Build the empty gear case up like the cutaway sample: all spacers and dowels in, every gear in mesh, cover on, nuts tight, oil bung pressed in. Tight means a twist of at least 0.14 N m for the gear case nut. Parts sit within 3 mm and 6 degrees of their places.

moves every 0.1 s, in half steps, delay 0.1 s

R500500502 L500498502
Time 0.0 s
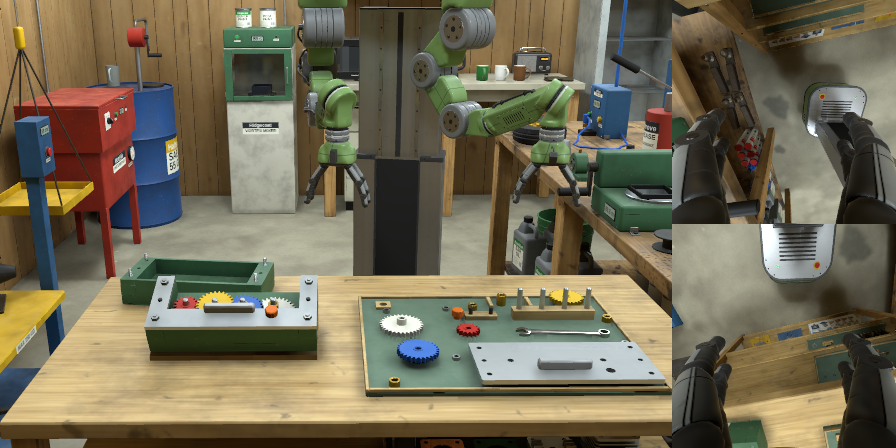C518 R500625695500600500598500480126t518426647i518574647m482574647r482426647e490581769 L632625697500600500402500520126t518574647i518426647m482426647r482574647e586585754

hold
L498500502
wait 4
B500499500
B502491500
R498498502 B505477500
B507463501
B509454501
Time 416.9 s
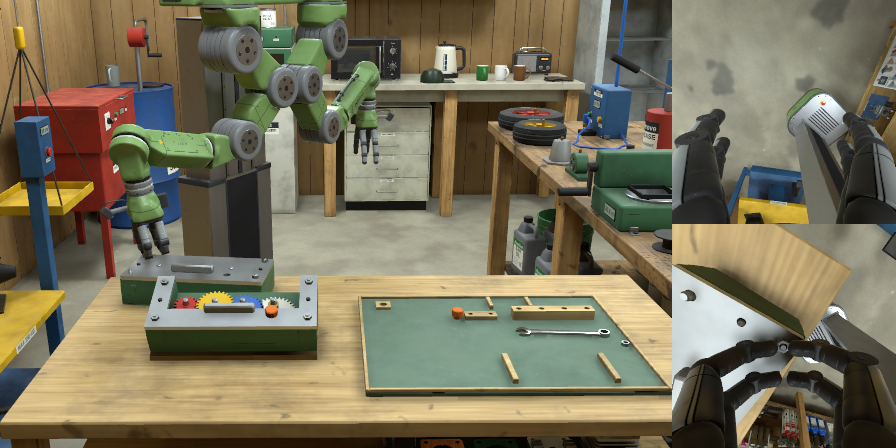C518 R399640631511599504466500594008t519488629i518512629m482506626r482493627e439587688 L522627830500600500517500401126t518574647i518426647m482426647r482574647e487592767

R501500485500604500500t500508497i500487494m500492497
R499500485501606498500r500507497
R495500483500606500500t500507497i500490495m500495499r500505498
R493502485500606500500t500505497i500492496m500498499r500503499
R490502488500606500500t500503498i500494497m500500501r500501500
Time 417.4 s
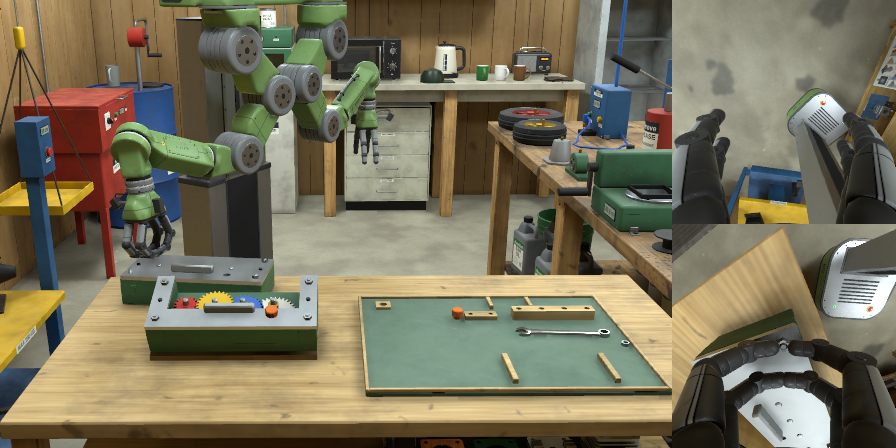C518 R398639626509599493561500580008t519488630i518512630m482505627r482493628e440596689 L522627830500600500517500401126t518574647i518426647m482426647r482574647e487591767

R487502489500608500500t499502499i500496498m500501501r500500501
R486502493500606500500t499501499i500497499m500502501r500499501
R485502495498606499500t500501500i500498499m500502501r500498501
R484502498498606499500
R483502500500606500500t501500500i500499500m500502501
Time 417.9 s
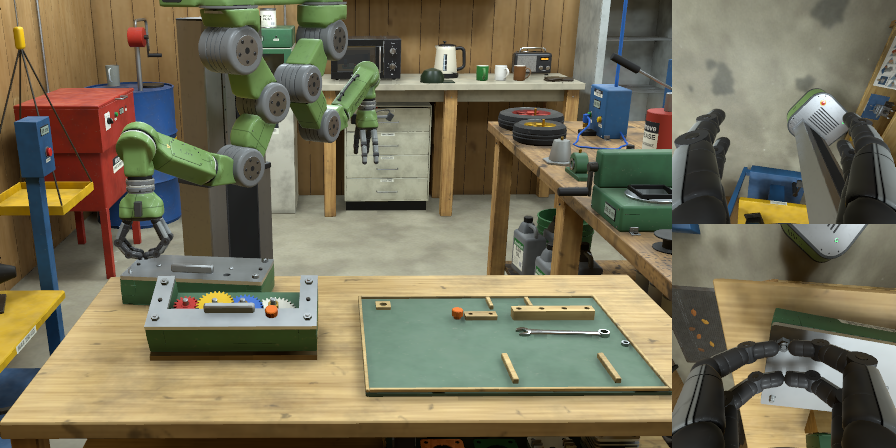C518 R395639625500599487600500500008t518488630i518512630m482508629r482492629e440602689 L522627831500600500517500401126t518574647i518426647m482426647r482574647e487591767

R485502505501606498500r500498501
R487502508500606500500
R488502510500606500500t499500500
R489502513500606500500t499501500i500497499m500499500r500501499
R493502514500606500500t500502500i500496498m500498499r500502499
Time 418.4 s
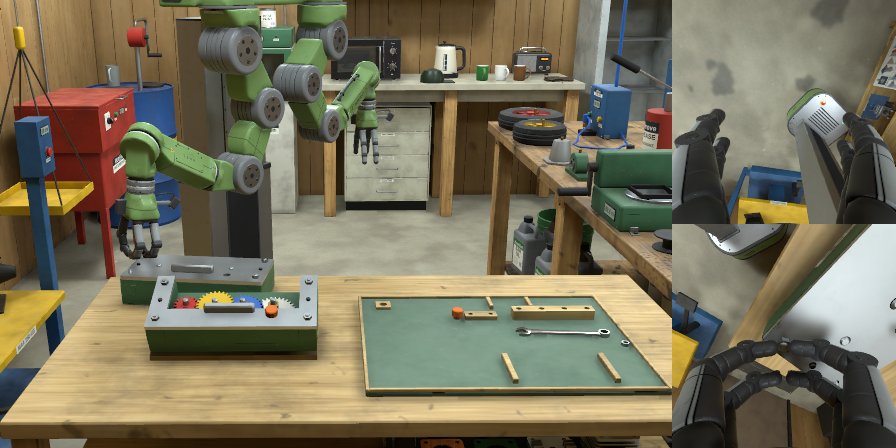C518 R391639627489599494544500410009t518487630i518513630m482509630r482490630e439607688 L522627830500600500517500401126t518574647i518426647m482426647r482574647e487591767

R495502515500606500500i500495498m500497499r500503499
R498502516500606500500m500498499r500502499
R502502513500600500500i500497499
R501502509500562500500t500501500i500499499m500501500r500499500
Rt500499500i500501500e506462506
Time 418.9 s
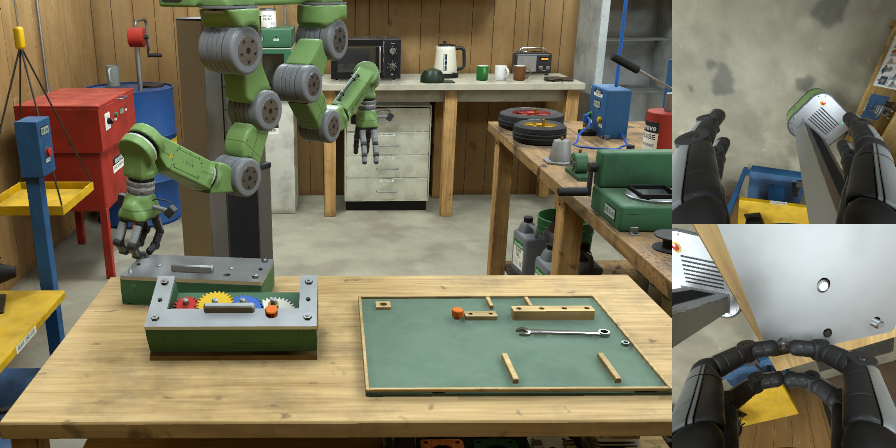C518 R390639631488599504460499409009t519487630i518512630m482507629r482492629e438608686 L522627831500600500517500401126t518574647i518426647m482426647r482574647e487591767

R500502500503502499500i500502500m500503500r500497500
Rt500497500i500503500m500503500r500497500
Rt500497500i500503500m500504500r500496500
Rt500495500i500505500m500507501r500493501
Rt500497500i500503500m500507501
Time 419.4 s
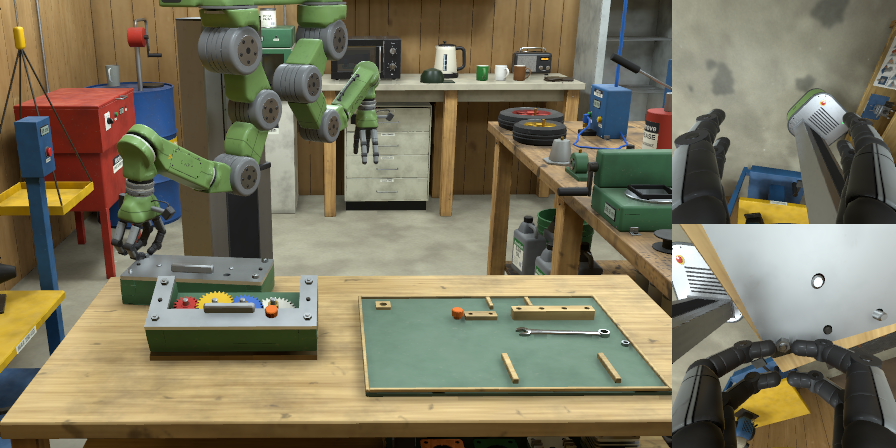C518 R390640631489599506459501409017t519483630i518516630m482512629r482487629e438607686 L522627830500600500517500401126t518574647i518426647m482426647r482574647e487591767

Rm500506501r500495501
hold
Rt500500501
hold
hold
R499500497500476500500i500500501e504496506
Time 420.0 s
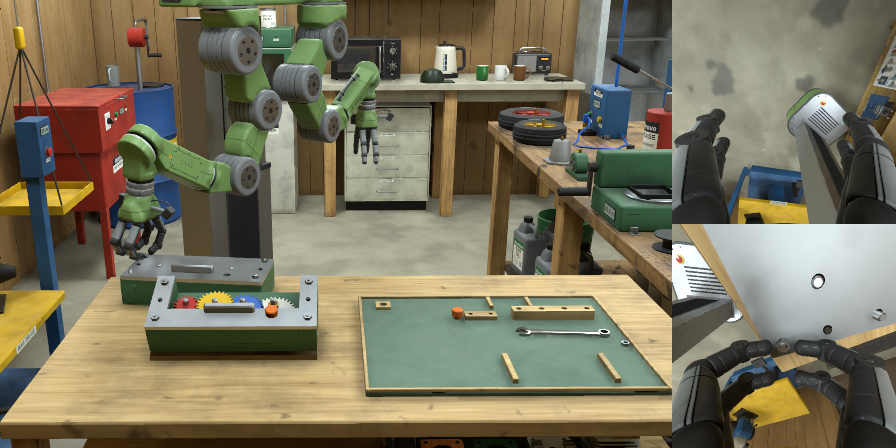C518 R390640631489599505459500409020t519482631i518518630m482518630r482482630e438607686 L522627830500600500517500401126t518574647i518426647m482426647r482574647e487591767

R498500495500456500500t500503500i500498501m500498501r500502501
R497498497500468500500t500506499i500495500m500496500r500504500
Rt500505500i500495500m500495500r500505500e504490508
R500500500t500504500i500495500m500495500r500505500
Rt500503500i500495500m500495500r500505500
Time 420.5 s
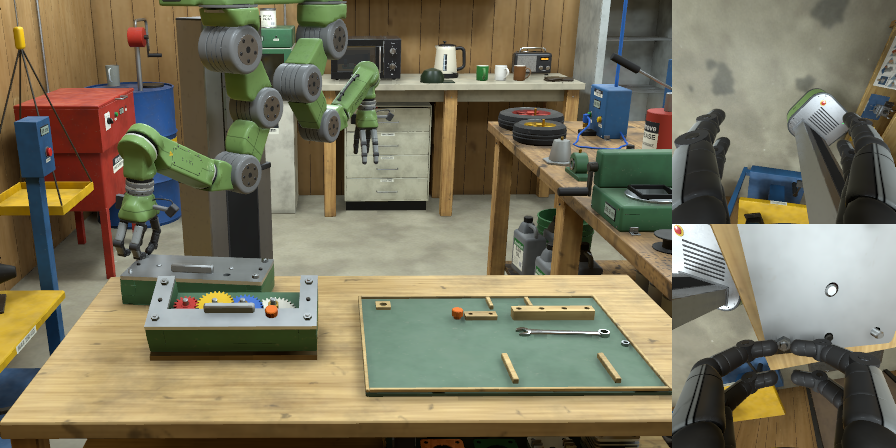C518 R390640630488599503479501402011t519487631i518514631m482514630r482486630e438606687 L522627830500600500517500401126t518574647i518426647m482426647r482574647e487591767

Rt500498500i500499500m500495500r500505500
Rm500495500r500505500
Rm500495500r500505500
Rm500495500r500505500
Rt500508495i500488493m500490493r500510493
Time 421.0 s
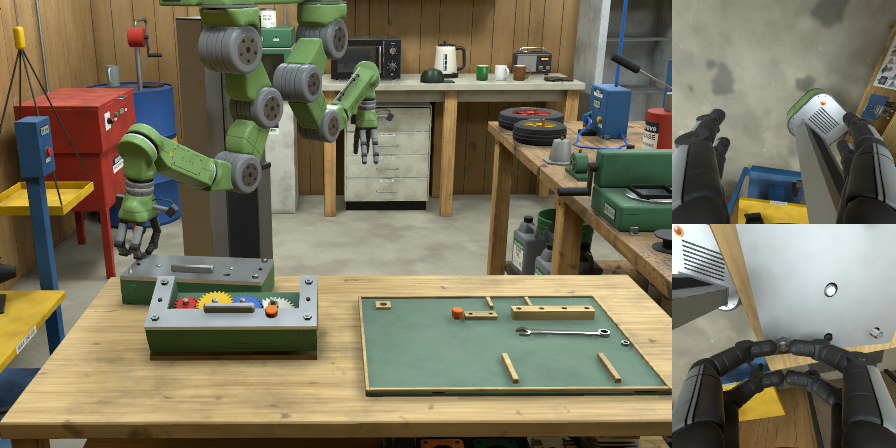C518 R390640630488599503479501402011t519486631i518513631m482507631r482493631e438606687 L522627830500600500517500401126t518574647i518426647m482426647r482574647e487591767

Rt500516490i500478485m500481484r500519484
Rt500516490i500476483m500479482r500521482
R502500501498504499500e502494505 Le500502500
R503500503498524499500t499517489i500474481m500478483r500522483
R504500508500546500500i500473480
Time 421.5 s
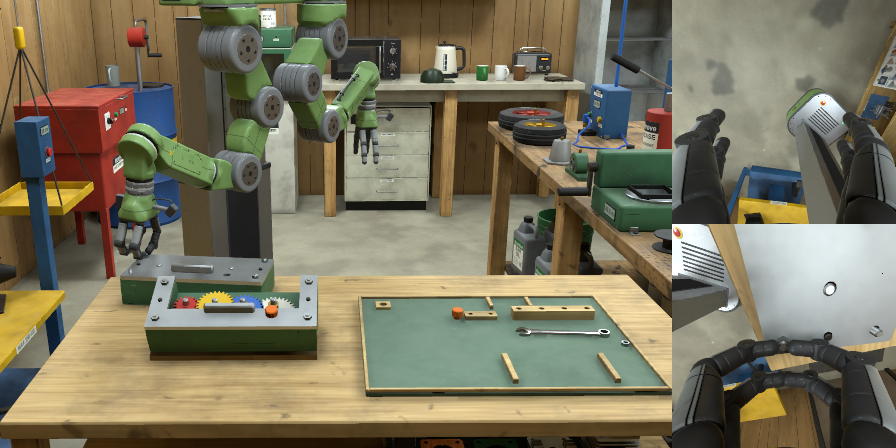C518 R390640631489599503471500404008t519488630i518512631m482505629r482495629e438605687 L522627830500600500517500401126t518574647i518426647m482426647r482574647e487592767

R504502508502556501500t499518488i500472479m500477482r500523482
R504502508500558500500
R505502508500560500500t501518487i500471477m500476481r500524481
R506502506500558500500i500470476m500476480r500525480
R505502504500550500500t501519486i500470475m500475479r500525479
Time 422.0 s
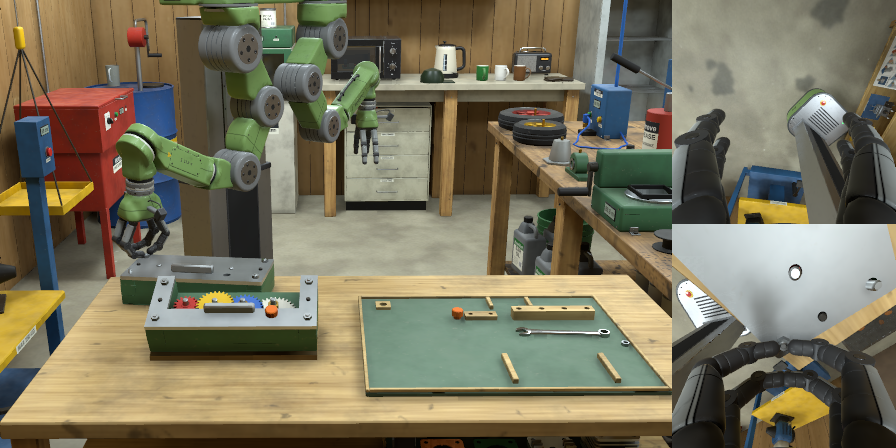C518 R391639633492599509426500433007t519488630i518512631m482505629r482495629e438604686 L522627830500600500517500401126t518574647i518426647m482426647r482574647e487592767

R505502504500544500500
R506502502502540501500
R506502502502538501500
R506502500500540500500
R506502500500540500500
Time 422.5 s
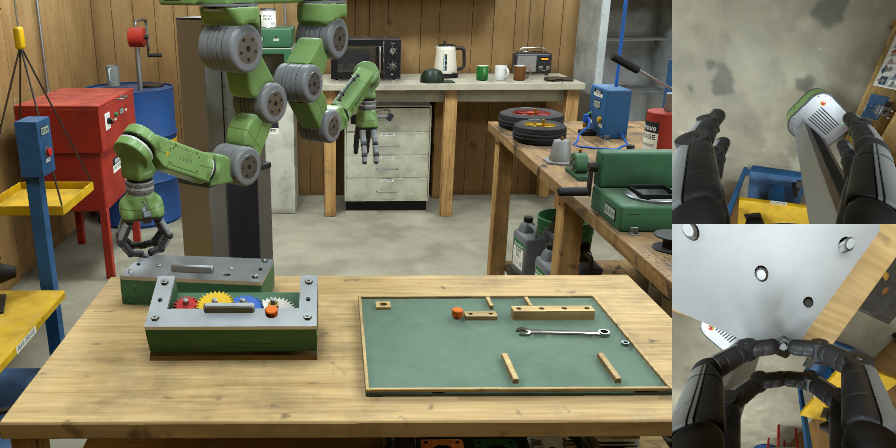C518 R393639634495599511408500462008t520488630i518512631m482505629r482495629e438601686 L522627831500600500517500401126t518574647i518426647m482426647r482574647e487592767

R506502500500540500500
R506502500500538500500
R503502499500524500500
Rt499516489i500475482m500480485r500521485
Rt499506497i500490495m500492496r500508496
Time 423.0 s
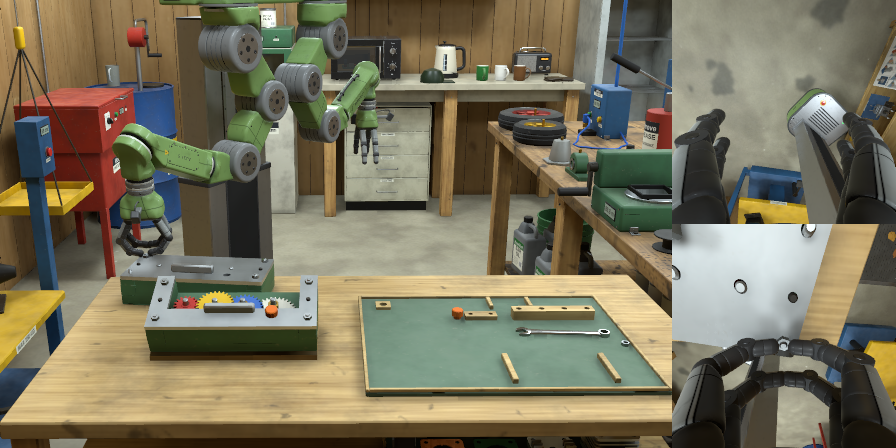C518 R394639634499599512401500489008t520488630i518512631m482505629r482495629e438599686 L522627831500600500517500401126t518574647i518426647m482426647r482574647e487592767

Rt500499500i500499500m500499500r500500501
R500504500i500501500m500501500r500499500
Rt500498500i500502500m500502499r500499499
Rt500497500i500503500m500502499r500498499
Rt500493501i500506500m500506500r500493500
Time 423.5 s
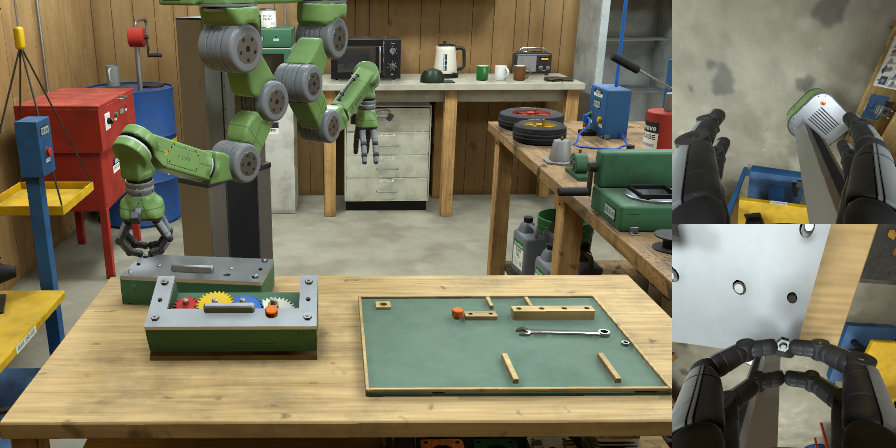C518 R394640634499599512400500490011t520486630i518513631m482507629r482493630e438599686 L522627830500600500517500401126t518574647i518426647m482426647r482574647e487592767

Rt499494500i500507499m500510501r500490500
Rt499497500i500504499r500491501
Rt499501500m500506501
hold
hold
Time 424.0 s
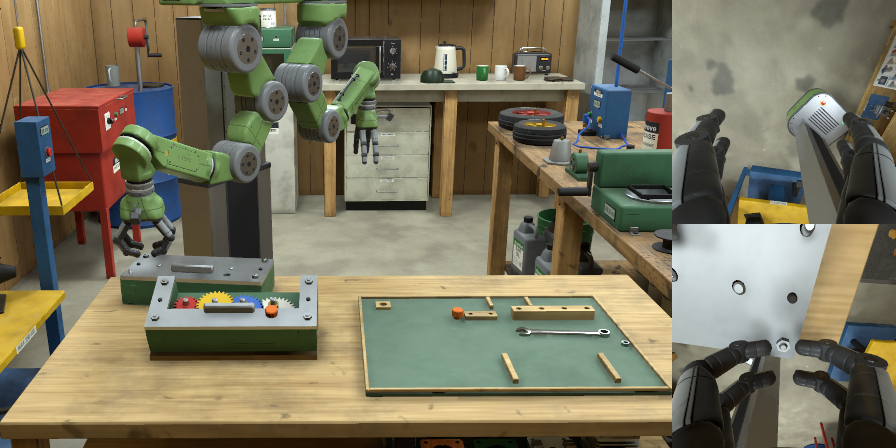C518 R394640634499599512401500490022t519481631i518519630m482518630r482482630e438599686 L522627830500600500517500401126t518574647i518426647m482426647r482574647e487592767

hold
Rr500499500
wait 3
R500486500
R500472500
R499470502
R499474502
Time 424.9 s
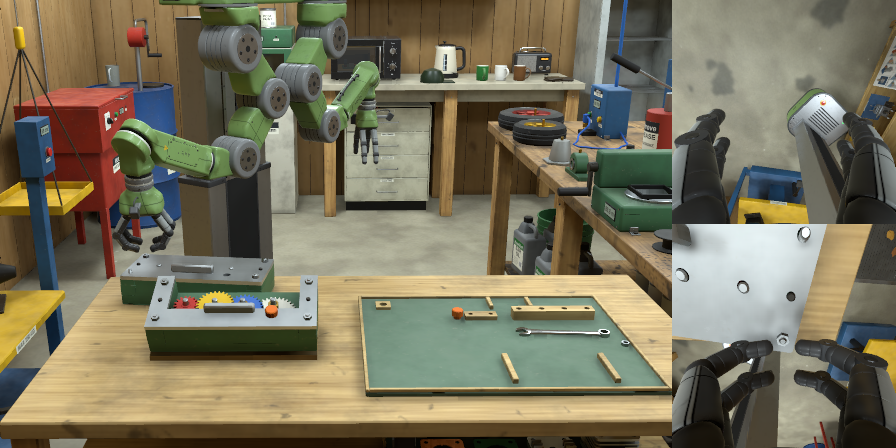C518 R394635634499599512401500490021t519482631i518519630m482518630r482481630e438595686 L522627830500600500517500401126t518574647i518426647m482426647r482574647e487592767

R502486501
R500496500
R500500500
hold
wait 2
B503501500
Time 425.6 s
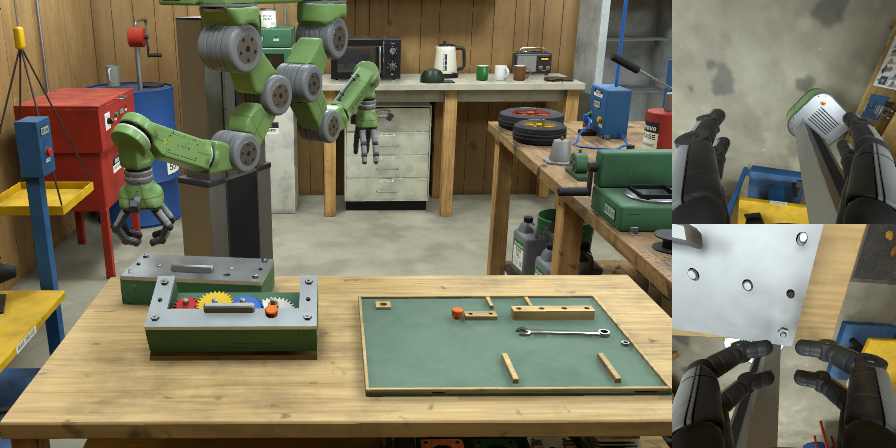C518 R394633634499599512401500490021t519482631i518519630m482518630r482481630e438593686 L522627830500600500517500401126t518574647i518426647m482426647r482574647e487592767

B508502500
B517505500
B526507500
B534510500
B541512500
